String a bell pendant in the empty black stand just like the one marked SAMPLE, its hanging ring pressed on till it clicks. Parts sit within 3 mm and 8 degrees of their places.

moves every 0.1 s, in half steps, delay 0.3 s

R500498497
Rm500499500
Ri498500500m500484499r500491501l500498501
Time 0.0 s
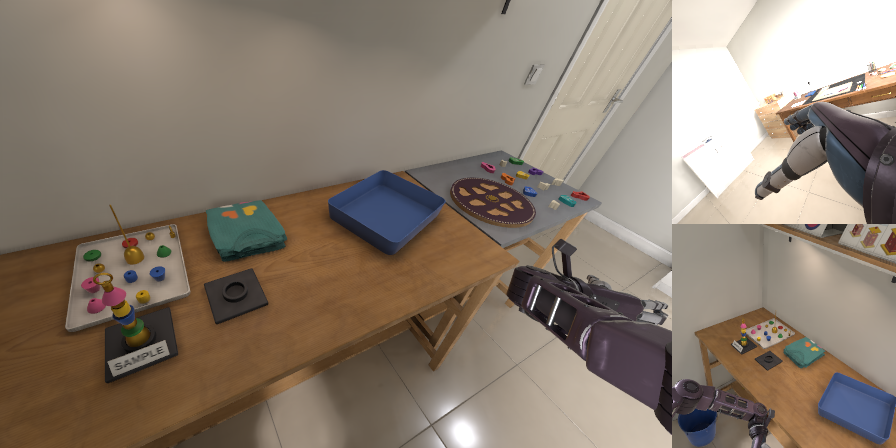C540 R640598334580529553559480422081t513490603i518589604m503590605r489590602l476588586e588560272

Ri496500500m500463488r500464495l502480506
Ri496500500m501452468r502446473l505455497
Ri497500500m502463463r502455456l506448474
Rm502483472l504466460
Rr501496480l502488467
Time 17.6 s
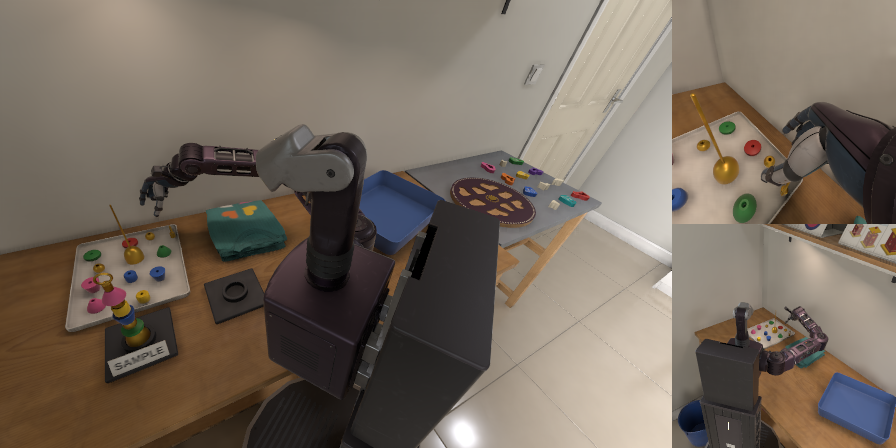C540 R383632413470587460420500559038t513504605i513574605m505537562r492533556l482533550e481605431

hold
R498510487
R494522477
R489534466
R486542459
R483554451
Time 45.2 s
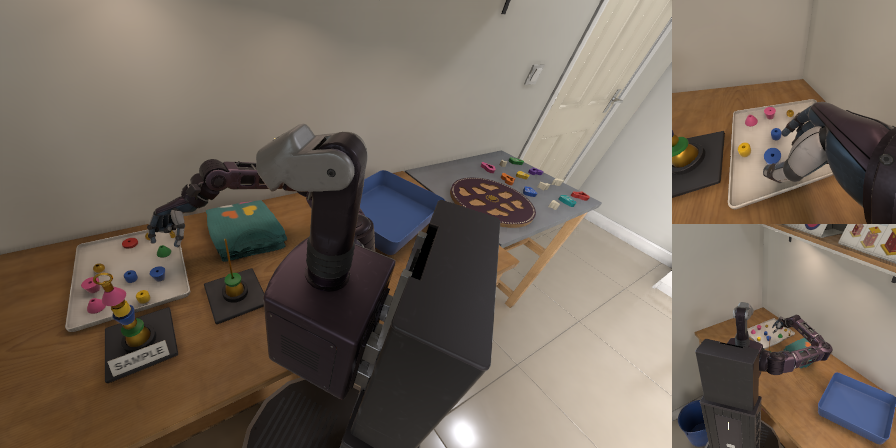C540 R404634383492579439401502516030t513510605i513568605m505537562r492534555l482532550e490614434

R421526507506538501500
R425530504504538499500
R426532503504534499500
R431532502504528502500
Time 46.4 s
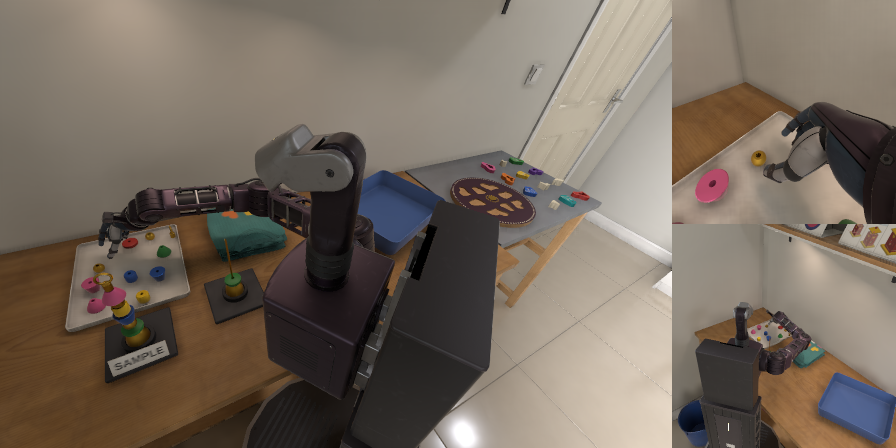C540 R364648387462582457425500566030t513510605i513568605m505537562r492534555l482532550e461619415

R496508491
R490516485
R485528479502500499500t500503500i500497500
R483536475t500508499i500492499m500500498r500500499l500501499
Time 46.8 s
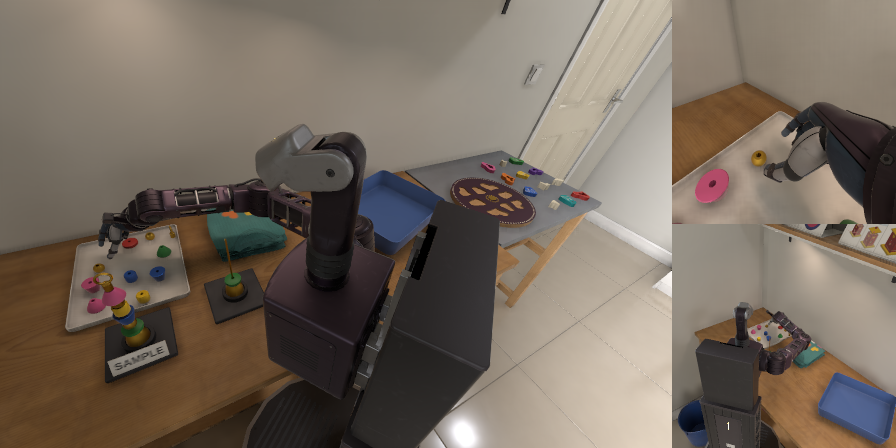C540 R364649386462582458425500566027t513512605i513566605m505537562r492534555l482532550e461619415

R484536477t500502500i500497500m499500500r499500500l500501500
R489532481t500499500i500501500m500500501r500500501
R494522487t500497500m500500501r500500501l500500501
R494514492
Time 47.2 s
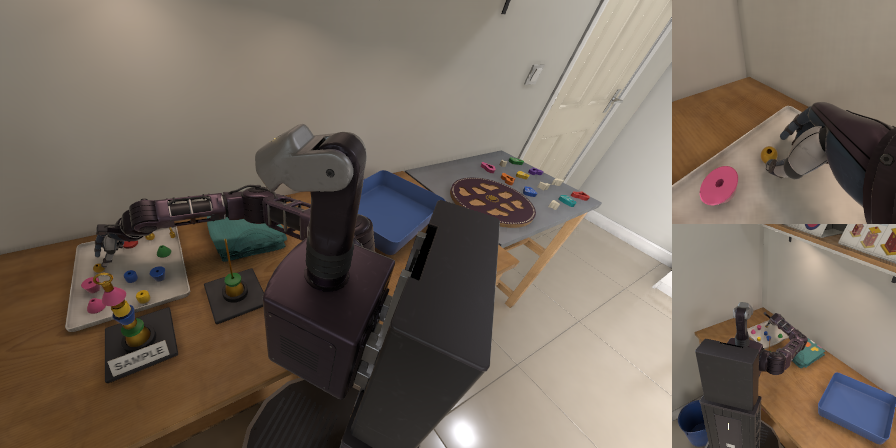C540 R360655382463583458425500566018t513518605i513560605m505537561r492534555l482533550e458622410

R497506495
hold
hold
hold
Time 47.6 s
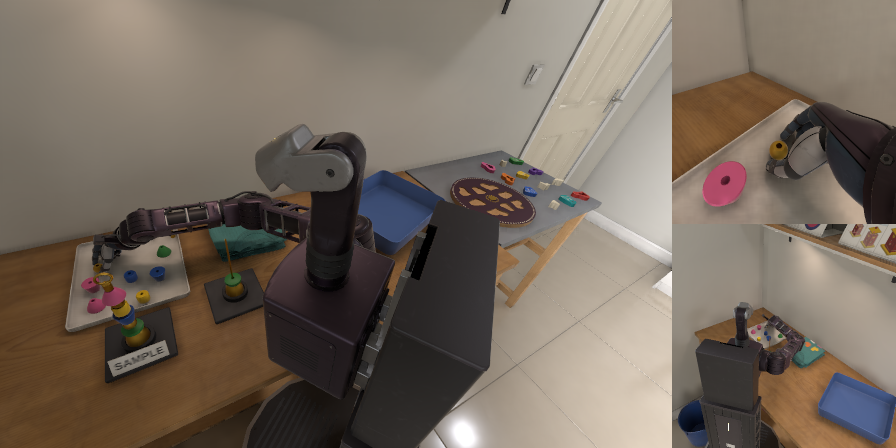C540 R358660380463583458425500566021t513516604i513562605m505537562r492534556l482533550e457625407

hold
Rt500506500i500496500
hold
Ri500496500
Rt500504500i500496500
Rt500504500i500496500
Rt500504500i500496500
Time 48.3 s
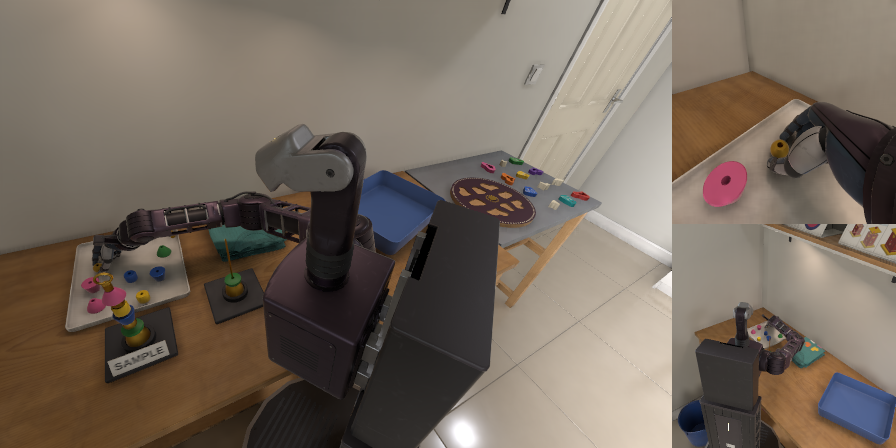C540 R358660380463583458425500566015t513520604i513559605m505537562r492534556l482533550e456625407

Rt500502500
Rt500503499i500496499l500500499
Rt500508498i501491498m500500497r500500498l500500498
Rt500509497i501491497
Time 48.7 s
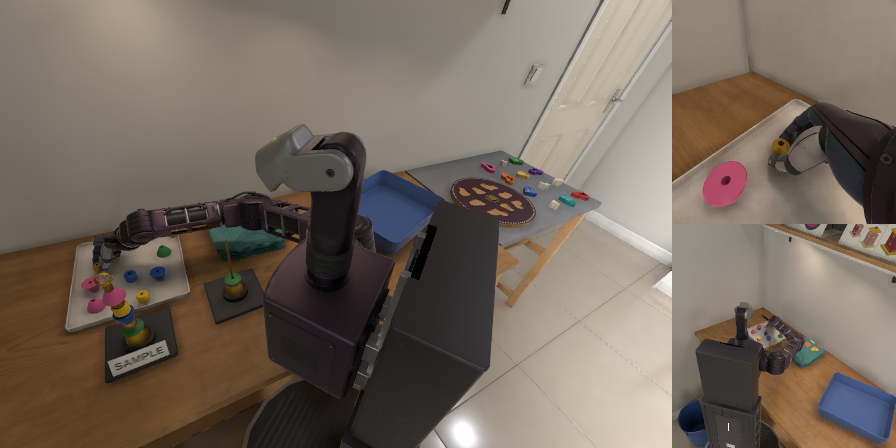C540 R358660380463583458425500566011t513523605i513557606m505537562r492534556l482533550e457625407

Rt500510497i501490497r500500497l501500498
Rm500500497l501500498
Rt501510498i501491498r500500498
Rm500500497r500500498l500500498
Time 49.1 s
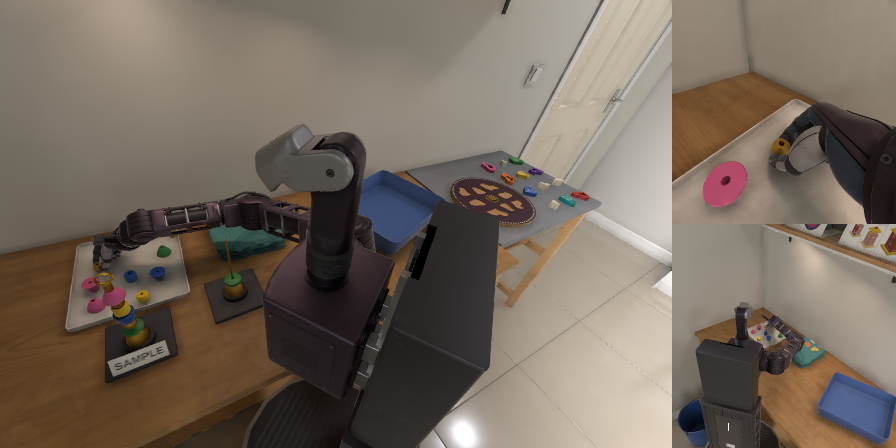C540 R358660380463583458425500566009t513524604i513555605m505537560r492534554l482533549e456625407

hold
R503492498i501494498m500500497r500500498l500500498
R503480498t500503499i500497499r500500498
R512468496t499497502i499503502m500500507r500500505l500500504
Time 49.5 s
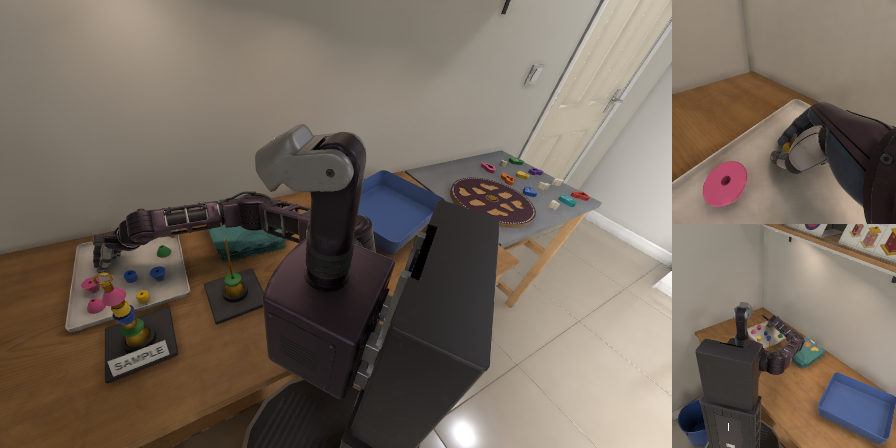C540 R358660380463583458425500566000t513531603i514549604m505537556r492534551l482533546e457625407

R515474497500498500500t499498502
Ri499502502
Rt500502501i500498501l500500502
Rt500504500
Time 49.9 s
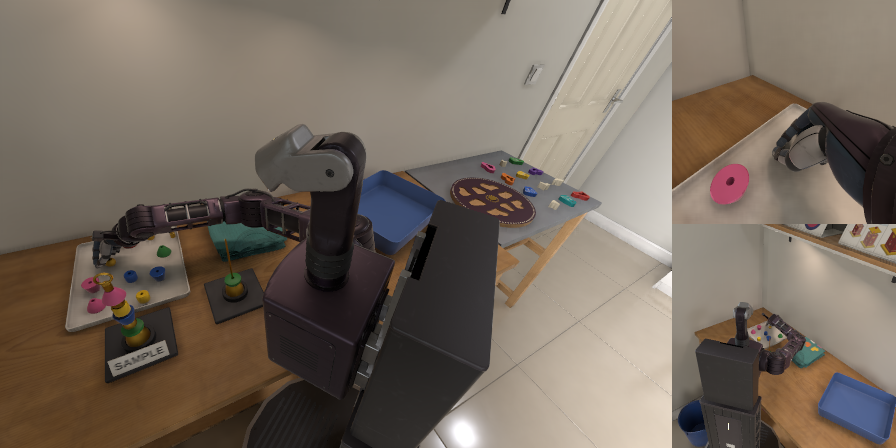C540 R360655380462583458425500566000t513533603i514547604m506536558r492533552l482533547e457623408

R500498497t500501500
R503492500t499483500i499515500
R507484503t500481500i499516500
R512476511
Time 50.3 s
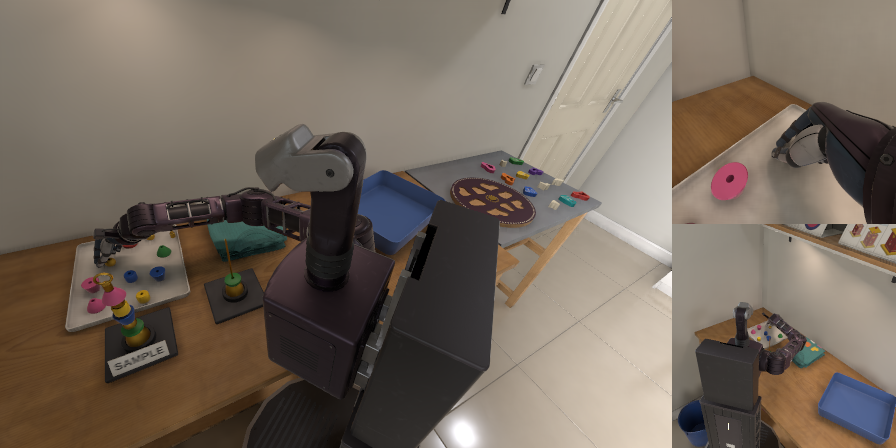C540 R360655380463583458425500566000t513534604i513547606m505537562r492534556l482533550e458623409

R515470521
R521474534t500498500
R524482542
R523490540
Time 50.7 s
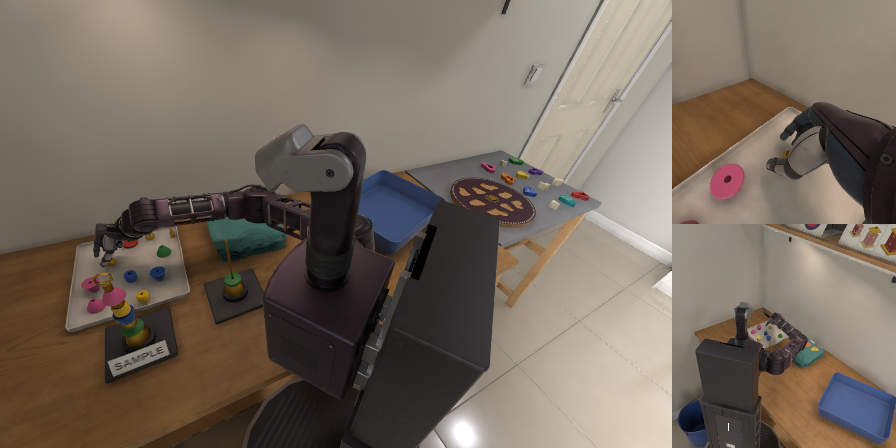C540 R362651382463583458425500566020t513517604i513562606m505537563r492534556l482533550e459622411

R519496531
R513498518
hold
hold
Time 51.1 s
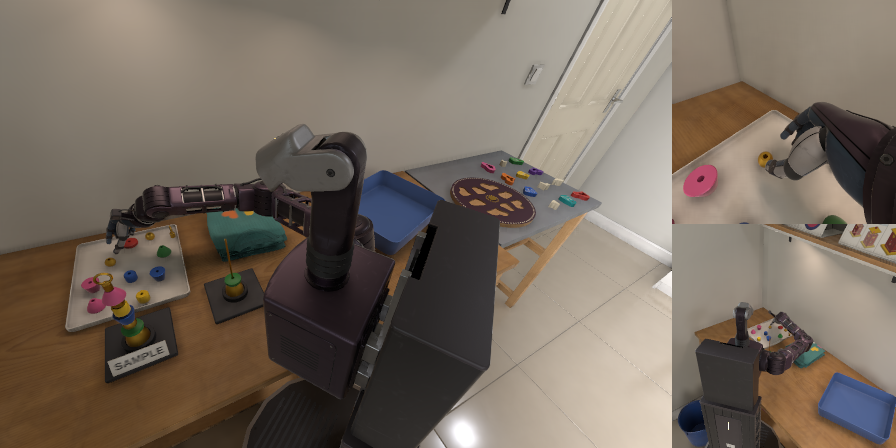C540 R367648391463583458425500566022t513515605i512563606m505537563r492534556l482533550e464620417

hold
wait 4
R496506491502502499500
R490516483505502497500
R484528477507500493500
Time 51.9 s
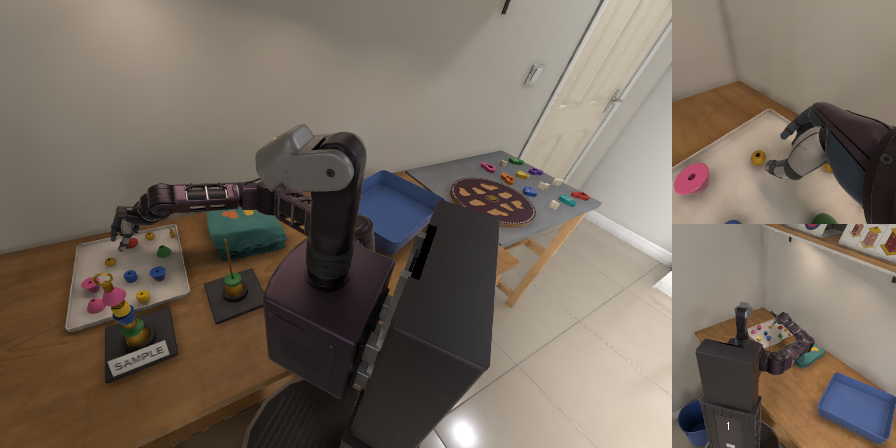C540 R368648392463583458425500566022t513515605i512563606m505537563r492534556l482533550e466620418

R480536475509500491500
R484536477
R486532480505502497500e485504479
R492522489
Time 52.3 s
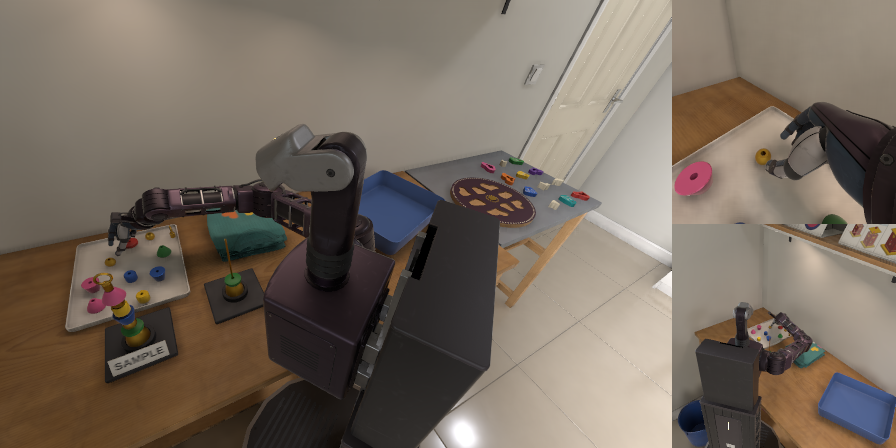C540 R366651390465585460425500566022t513515605i512563606m505537563r492534556l482533550e463621415

R496514491
hold
R500502497
hold
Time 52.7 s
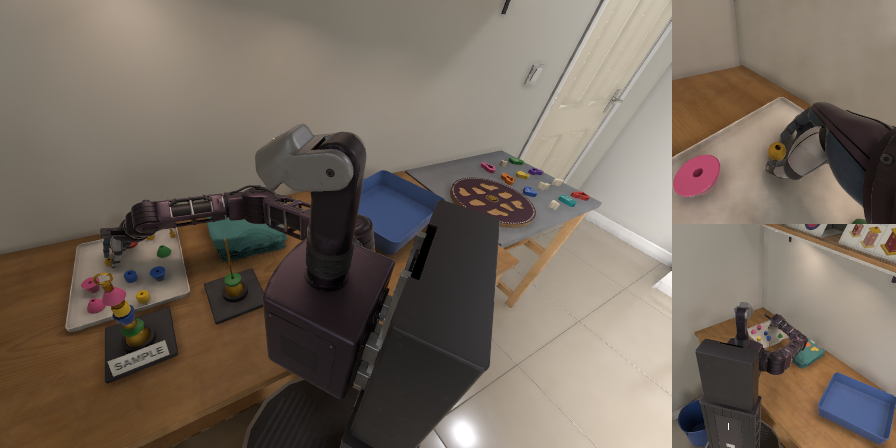C540 R362658386468587463425500567022t513515605i512563606m505537563r492534556l482533550e459622410

hold
Rt500506500i500494500
hold
Ri500494500
Rt500505500i500493500
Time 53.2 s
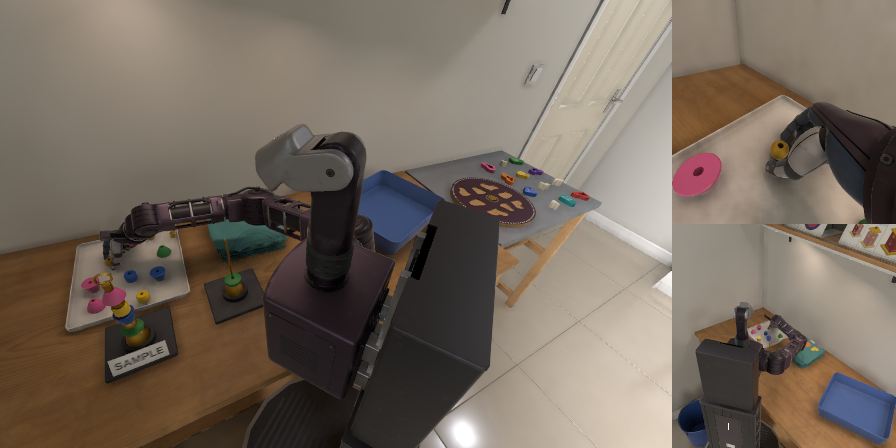C540 R362659386468587463426500567022t513515605i512563606m505537563r492534556l482533550e458623410

Rt500504500i501494500
Rt500504500
Rt500504499i501495498r500500499
Rt501508498i501491497m500500497r500500498l500500498
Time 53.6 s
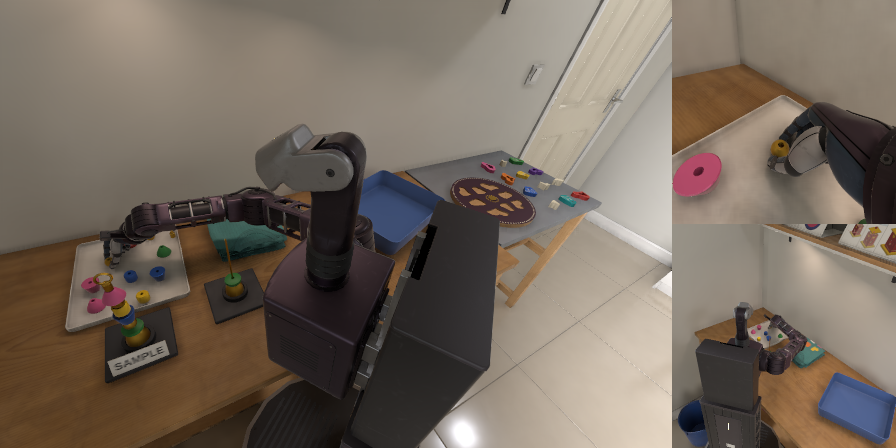C540 R362659386468587463426500567013t513521605i513556606m505537563r492534556l482533550e458623410

Rt501510497i501489496r500500497
R500498497t501511497l501500498
Ri501490497m500500497r500500498l501500498
Rr500500498
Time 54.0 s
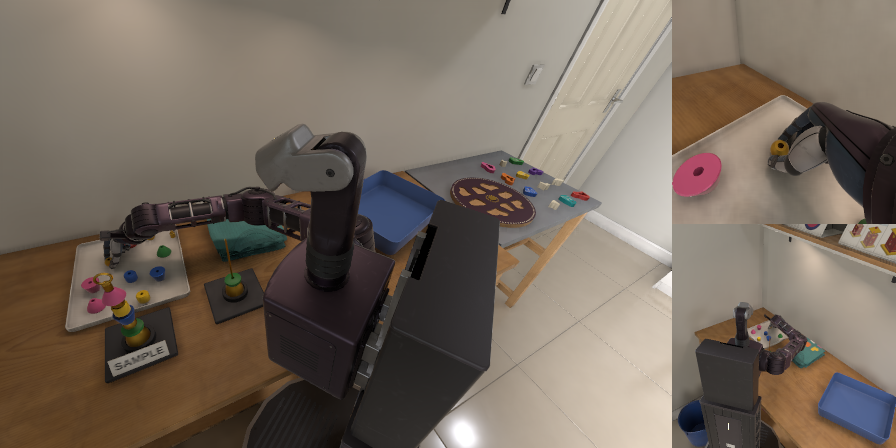C540 R362659386468587463426500567011t513522605i513554605m505537562r492534555l482533550e458623410

Rm500500497r500500498l500500498
R500496497
R500486497m500500497r500500498l500500498
R503470498
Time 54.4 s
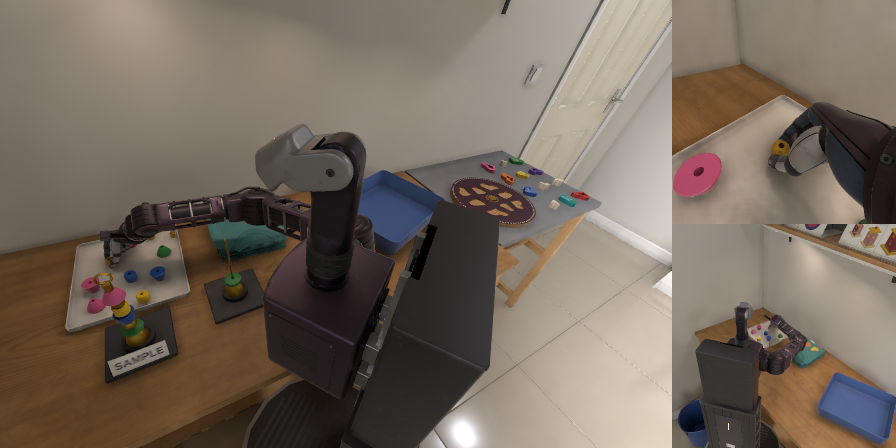C540 R362659386468587463426500567010t513523604i513553605m506537558r492534552l483533547e458623410

R515454497500498500500
R529444496500494500500m500500498r499501498l500501498
R551438493500484500500
R569438493500472500500
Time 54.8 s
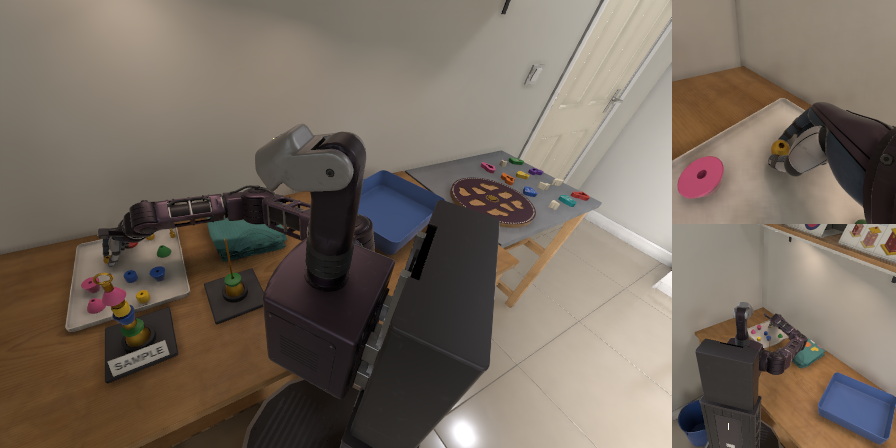C540 R362657386467587463425500567010t513523604i513553605m506537555r492533550l482533545e458622410

R577442492500464500500e554474555
R579448491500462500500m500501499r500501499l500501499e556472551
R581452490500460500500
R581454490499460498500
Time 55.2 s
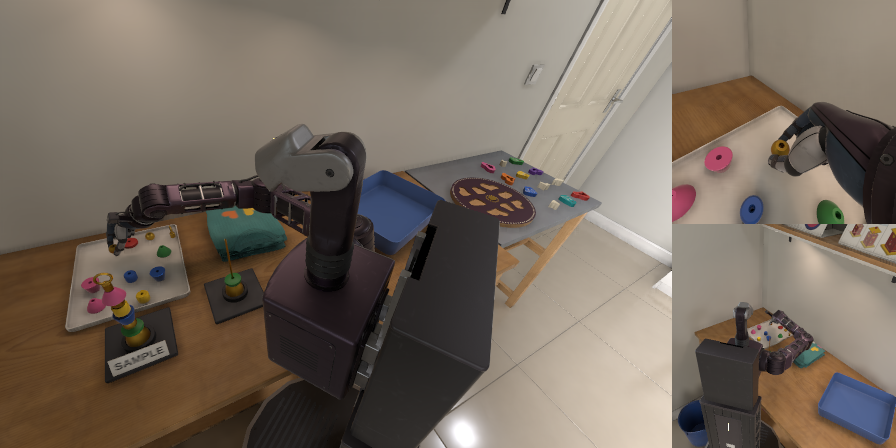C540 R372644385471587460419500558010t513523604i513553605m506537553r491534548l482534544e465617419

R584454490499460498500
R584458490500460500500
R584458490500458500500
R584458490499458498500
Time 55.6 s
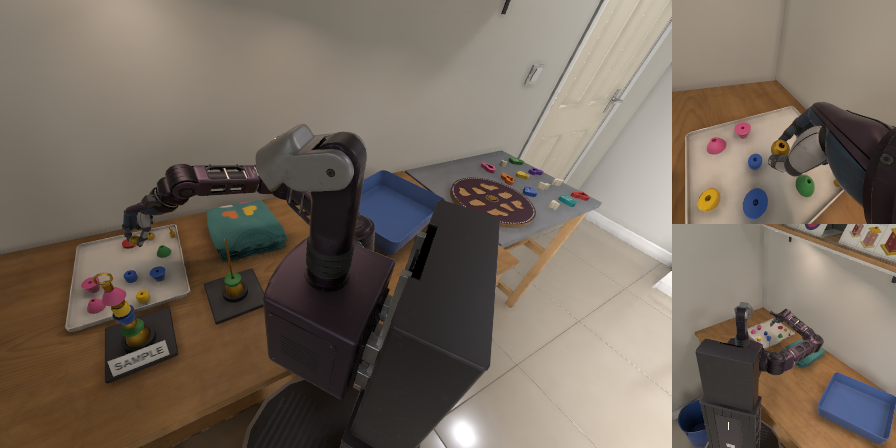C540 R389634383483587454406499534010t513523604i513553605m506538552r491535547l482535543e477612428

R582458488499460498500
R584460487500460500500
R584460487500460500500
R584460487500460497500
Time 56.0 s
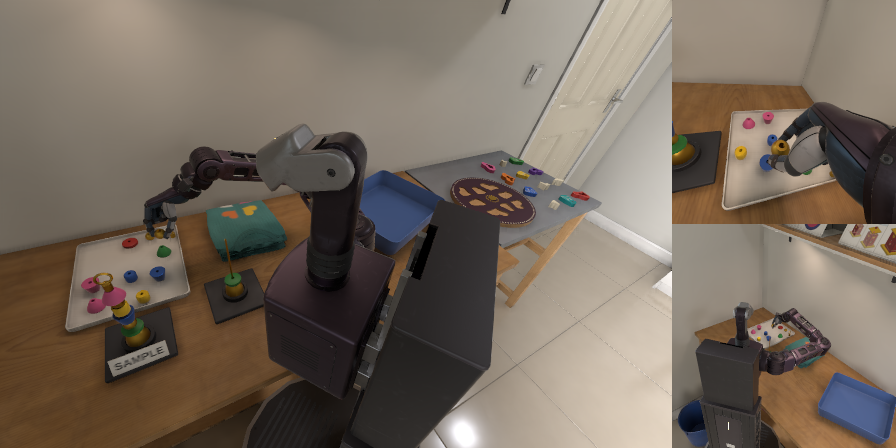C540 R407625381497587451400499506010t513523604i513553605m506538552r492535547l482535543e488609434

R583460486500460497500e531484510
R580462485499460498500e534476510
R574466484499466498500
R568470482499474498500e531482505
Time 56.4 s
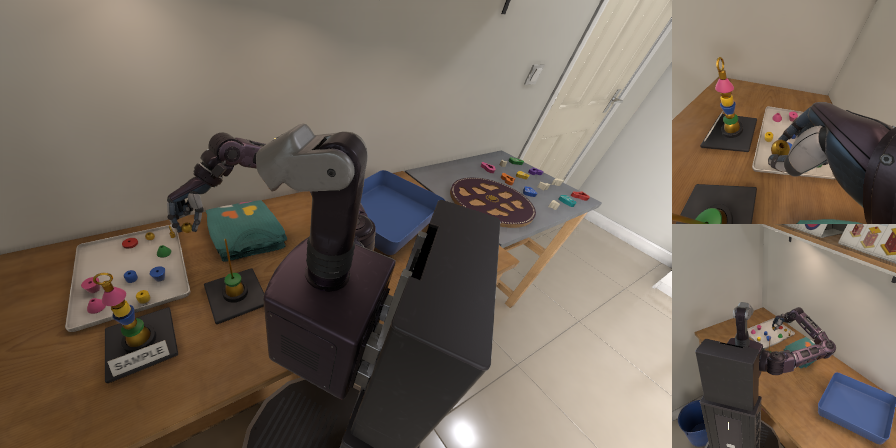C540 R426617379510587453403499478010t513523604i513553605m506538552r492535547l482535543e496607437

R552482480500484500500e525486504
R535492480500492500500i501495499r500501500
R515498487499496498500
Rt499497503i499503503m499499510r500499508l501498507
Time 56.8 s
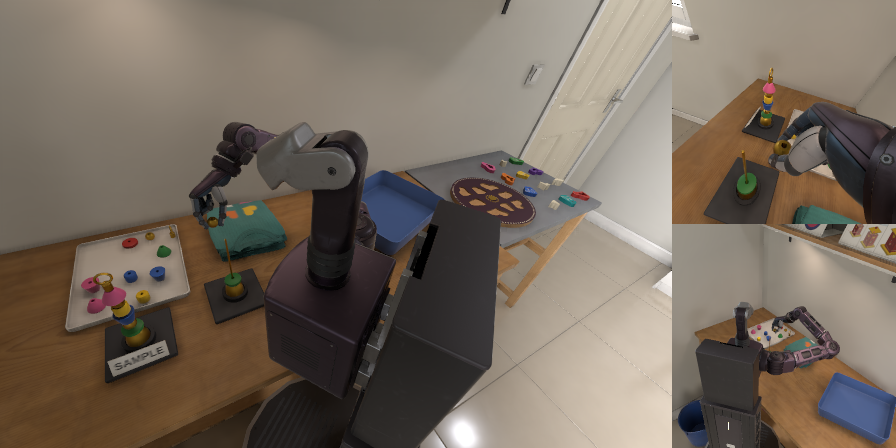C540 R442610376521587456411499455003t513528603i514548604m506538552r492535547l482535543e503603438

Rt499497503
R500500497t499499502i499501502
Rt500504500i501496500m500500503
Rt500506500i501495500l500500501
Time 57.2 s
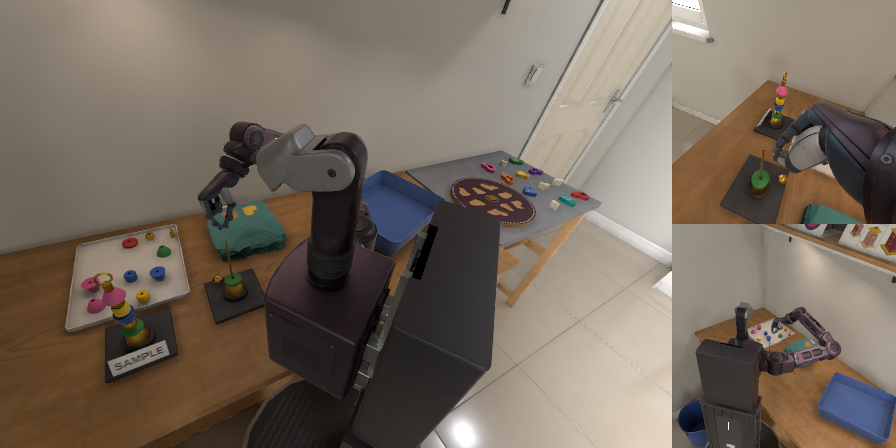C540 R446609373523587457412499452000t514532603i514545604m506537554r492535548l482534544e505602439

hold
Rt500502499
Rt500507497i501492497m500500499l500500499
Rt500506498i500494498m500500498r500500498l500500498
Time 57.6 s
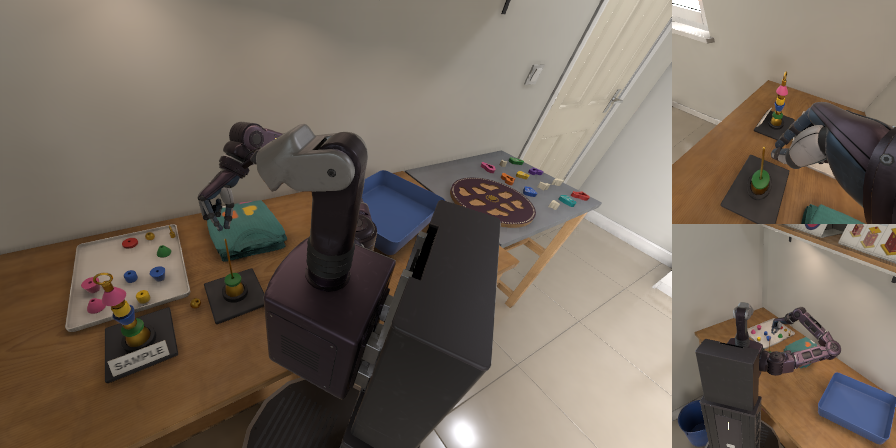C540 R447609373523587457412500452000t513533605i514544606m505537562r492534555l482533550e505602439

Rm500500497
Rt500506499i500498499r500500498l500500498
Rt501507498i501497499
Rt501506498m500500499r500500499
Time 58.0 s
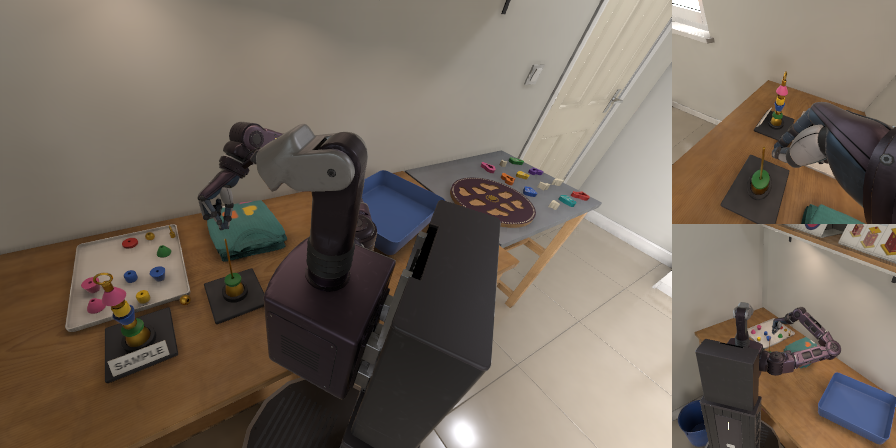C540 R446609373523587457412500452000t512533605i514541605m505537562r492534555l482533549e505602439

Rt500504499i500499500m501500500
Rm500500501r500500501l500500501
Rt501506498i501497499r500500501
Ri501496498m500500499r500500499l501500500
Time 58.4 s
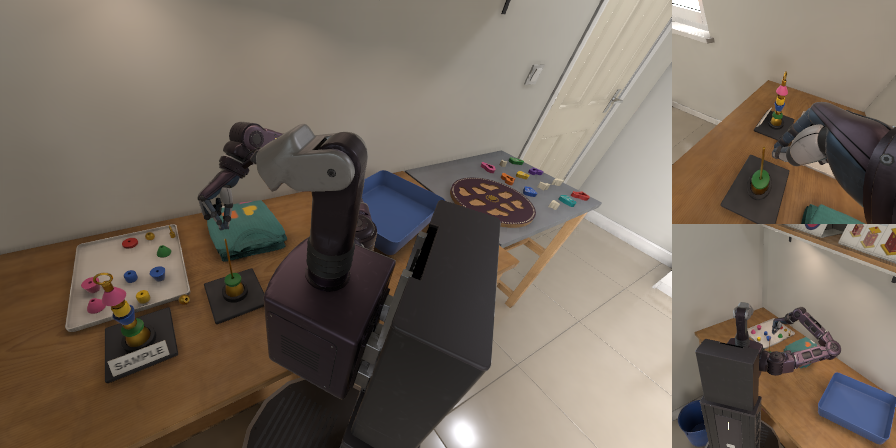C540 R446609373523587457412500452000t512533605i515542605m505537559r492534553l482533547e505602439

Rt501506498i501495498l501501499
R498500501t500504498i500496498
R491500511t500497500i499503501m500500501r500500501l500500501
R479502515t500487500i499514501m500500503
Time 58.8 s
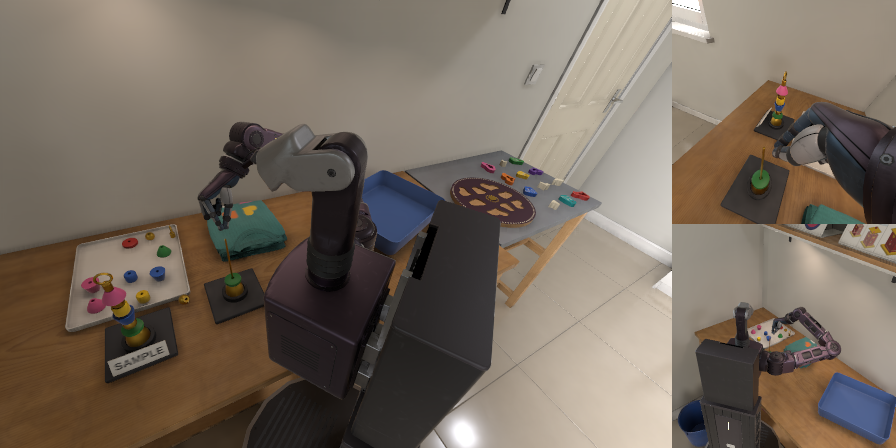C540 R446609373523587457412500452000t512534604i515543606m505537560r492534553l482533548e505602439

R460508509501498502500t501482500i499519500m500500504r500500503l500499502e479490495
R442518494505494504500t500484500r500500502e460490492
R429534476509490506500t500491500r500500502l500500501
R427552466510488508500l500500501
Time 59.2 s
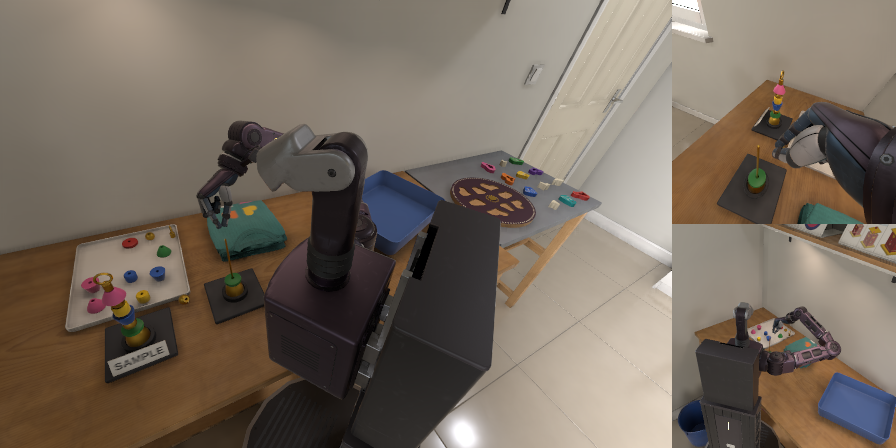C540 R444609375523587457412500452000t512531604i514547606m506536560r492534553l482533548e504602439

R434572466511488509500i499500500
R444586469513486508500t500501500
R450594471514486510500t500501500
R457594474511486509500i500499500
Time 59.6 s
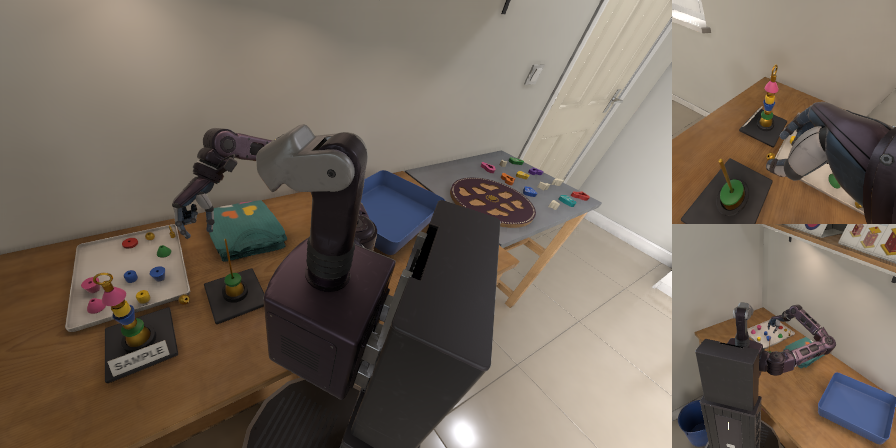C540 R431616373523590463416499446021t512516604i513563605m506537563r492534555l482533550e492602435

R465584478510488508500e474532484
R474570484507492507500e480528485
R484554487506494505500e486532488
R491538491
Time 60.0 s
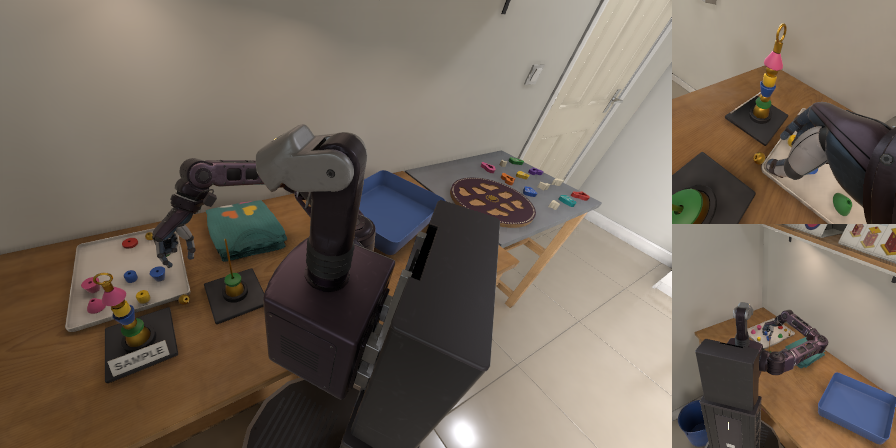C540 R419636367522594473422500437020t512517604i512562606m506537563r492534555l482533550e481611431

R497520495
hold
hold
R505506494
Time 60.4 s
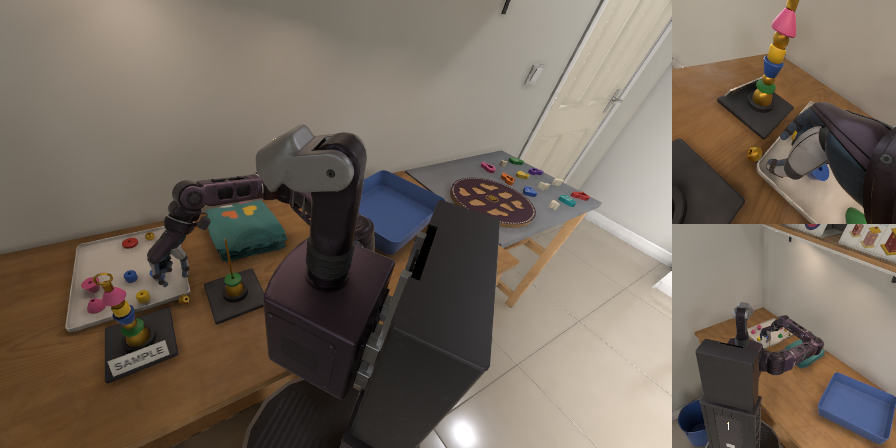C540 R415648365520595478425500433020t512517604i512562606m506537563r492534555l482533550e477616428

R511516488501502502500
R519526482
R522534479
R517536483500502500500
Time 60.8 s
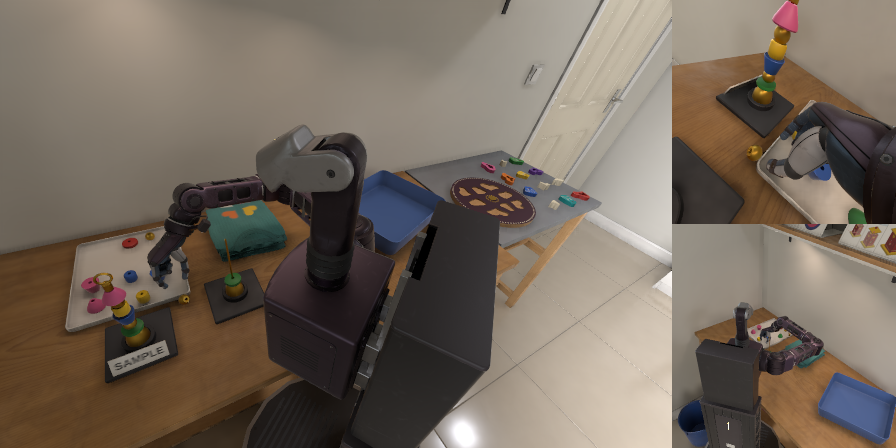C540 R415649365520596478425500434020t512517604i512562606m506537563r492534555l482533550e477617428

R511532488
R507522493
R504512495
R502506496
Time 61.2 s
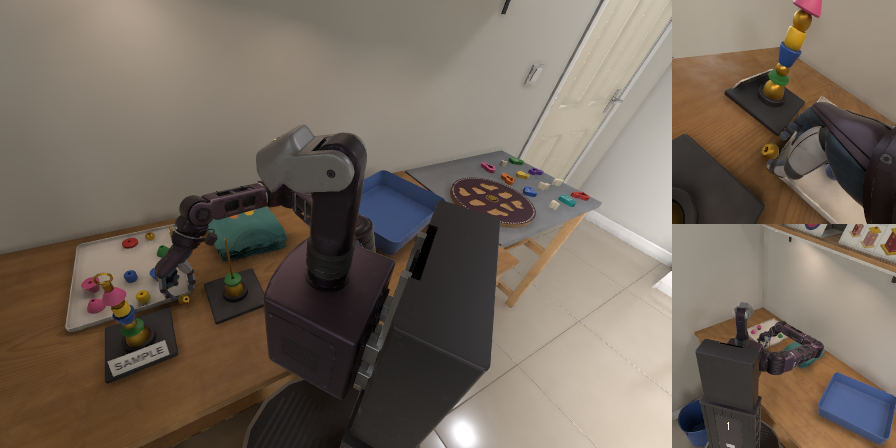C540 R419656362519596478424500435020t512517604i512562606m506537563r492534555l482533550e479621428

hold
hold
hold
R500500497
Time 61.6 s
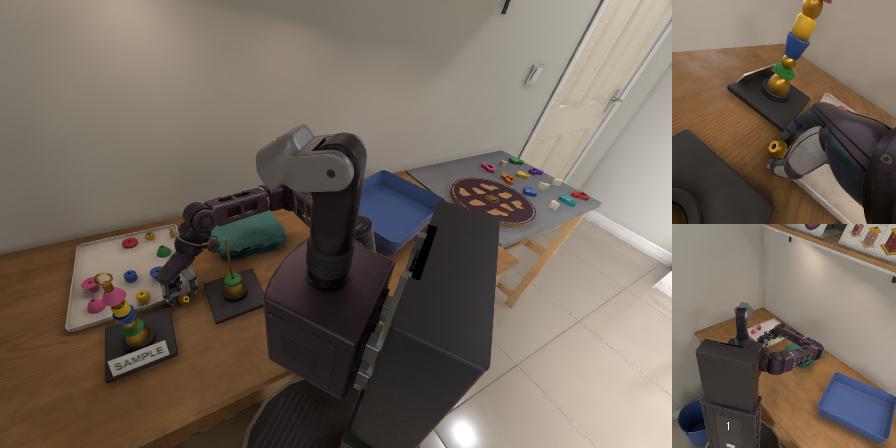C540 R420659361519596478424500435020t512517604i512562606m506537563r492534555l482533550e480623428

R500502497
hold
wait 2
Rt500505500i500494500
hold
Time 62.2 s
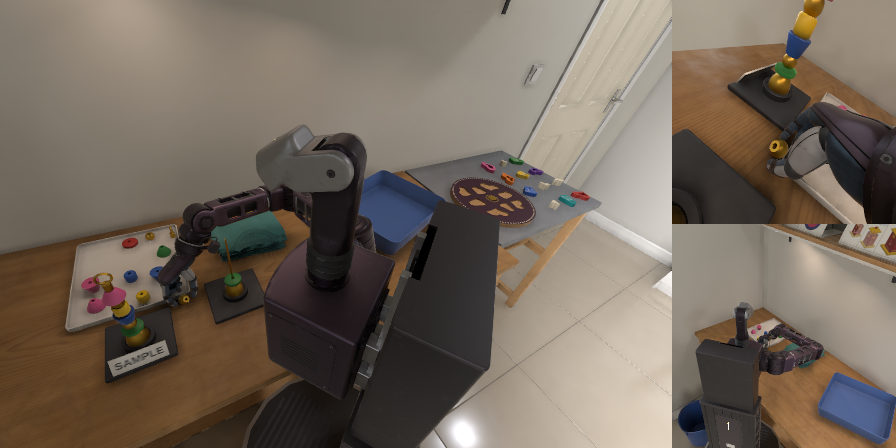C540 R420660361519596478424500435020t512517604i512562606m506537563r492534555l482533550e480623428

Ri500494500
Rt500504500i500494500
Rt500504500i500494500
Rt500503499i500495498m500500499
Rt501508498i502492497m500500498r500500498l500500498
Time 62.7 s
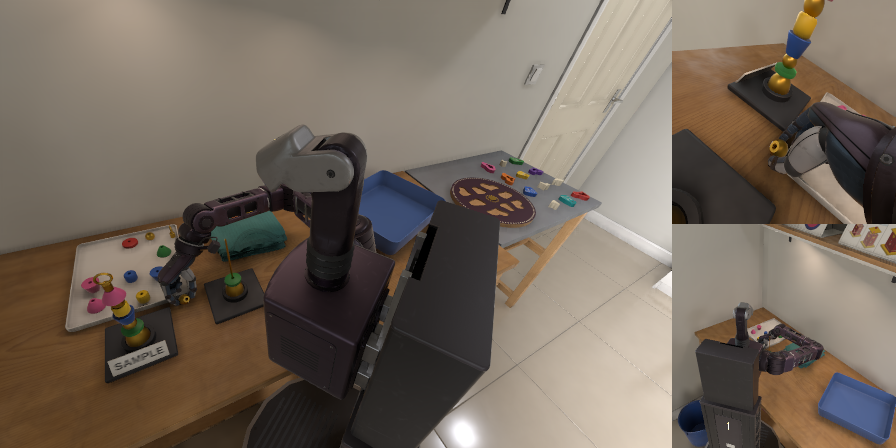C540 R420660361519596478424500435013t513521604i513556606m506537563r492534555l482533550e480623428

Rm500500497l501500498
Rt501510498i501492498r500500497
Rm500500497l501501498
Rm500500497r500500498
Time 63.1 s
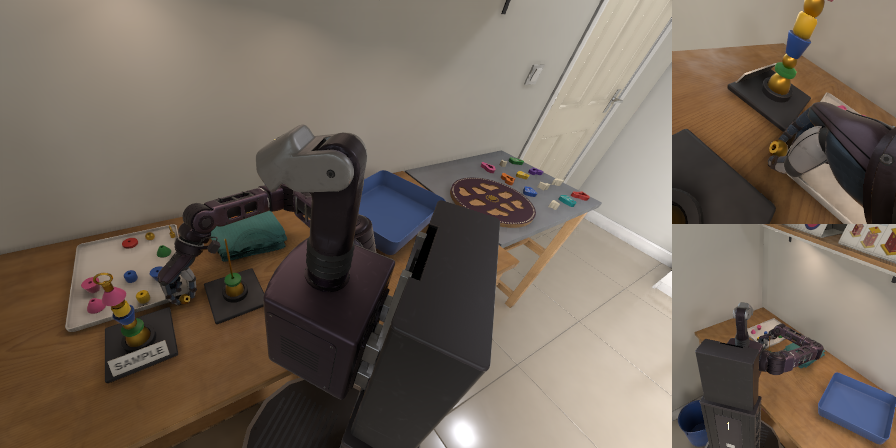C540 R420660361519596478424500435011t513522604i513554605m506537561r492534554l482533549e480623428

Rr500500498l500500498
Rm500500497r500500498l500500498
R500498497
R500496497m500500497r500500498l500500498
R500490497
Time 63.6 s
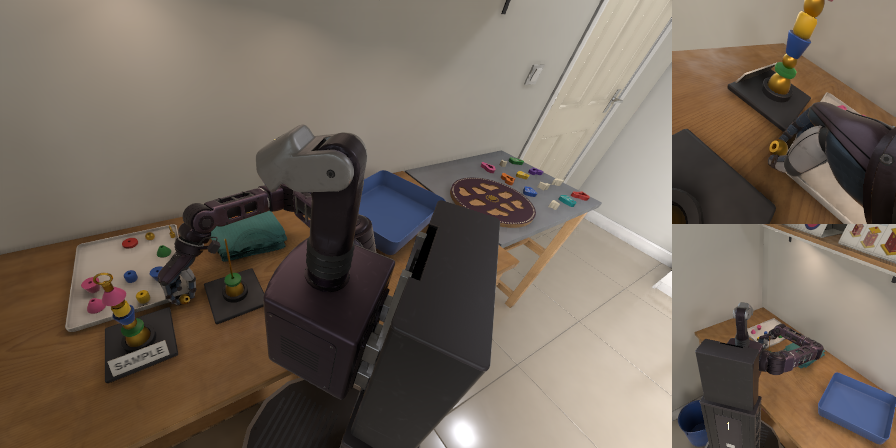C540 R420660361519596478424500435010t513522604i513554605m506537557r492534552l483533547e480623428

R500484497
R502482496m500501499r500501499l500501499
R502488496
R502492499
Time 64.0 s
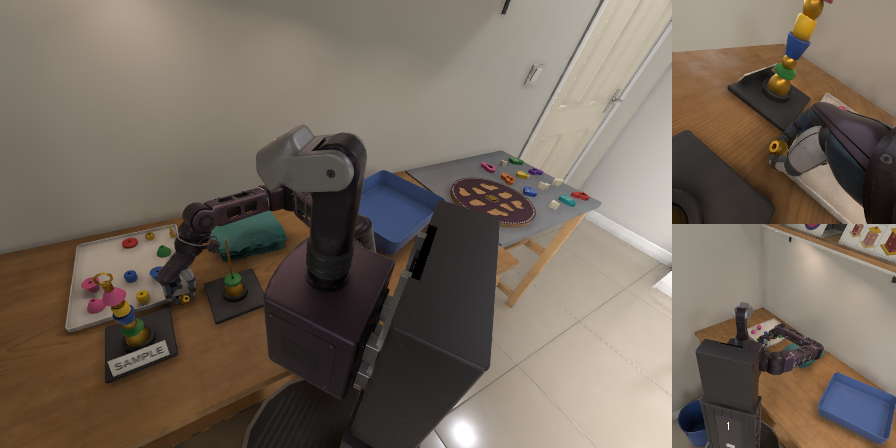C540 R420659360519596478424500435010t513522604i513554605m506537554r492534549l482533544e480622428

hold
Rt500509498r499501499l500501500
hold
hold
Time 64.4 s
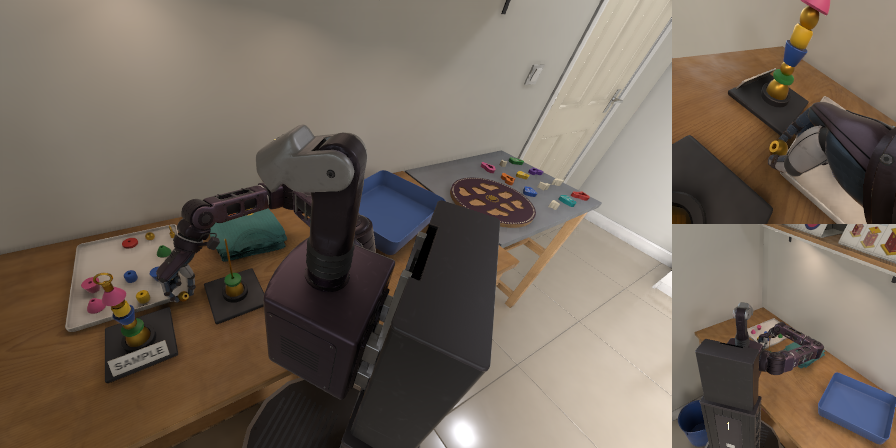C540 R420656360519596478424500435011t513522604i513554605m506538553r492535549l482534544e480621428

R497490500
R492478506500502500500
R478470521498504501500
R463470534497510500500
R456476541490522497500
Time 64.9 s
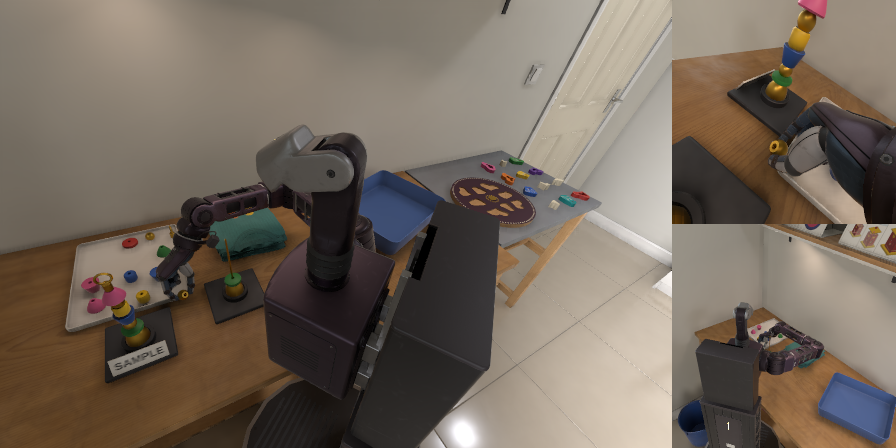C540 R420655361519596478424500435011t513522604i513554605m506538553r491536548l482535543e479621428

R456484541485534496500
R458490542484542494500
R457490540482544495500e513496508
R456492538481546494500
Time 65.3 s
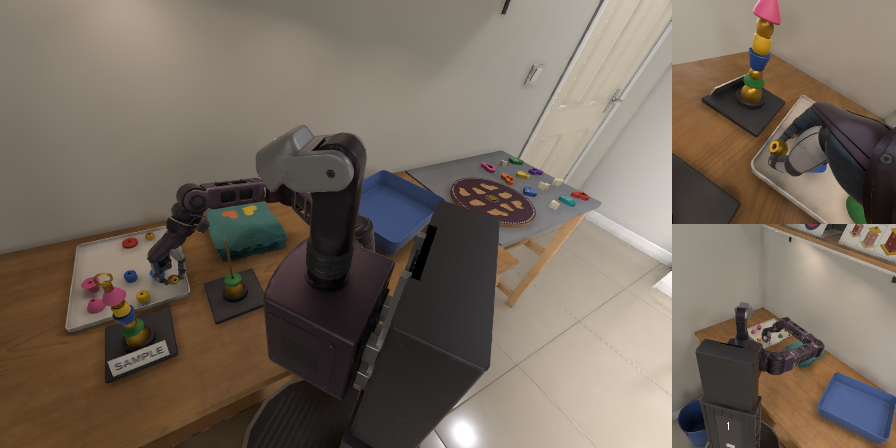C540 R412649368517594471417498444011t513523604i513554605m506538553r491536548l482535543e479619428

R454494535479548495500
R452498529479548495500
R450500523482548495500
R449504519482546495500
